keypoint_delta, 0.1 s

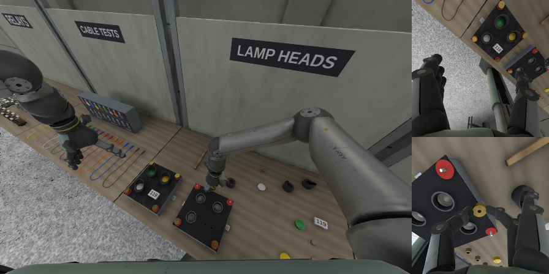R 43 697 304, 0 100 0, 79 0 61, 20, tips 0 -21 145, 23 85 143, 0 16 147, -23 79 145. L -383 411 285, 0 100 -1, 98 0 18, 126, tips 0 76 145, 23 -74 147, 0 -74 147, -23 -74 147. Base. Camera 801, 0 73 69, 100 0 0

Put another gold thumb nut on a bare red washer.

R448488507515500505484500495t500513495i500504497m500480492r500500500 L500500500500500500500500500 B500500500
